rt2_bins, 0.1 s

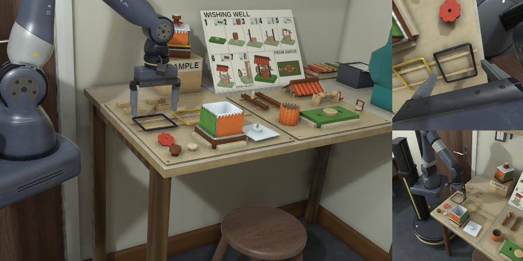R 366 -157 52, 0 0 -100, -92 40 1, 110. Base. Camera -542 -953 507, 75 53 -39, 60 -79 7

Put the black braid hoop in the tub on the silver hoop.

0 129 128 124 128 128 128 0 128 128 128
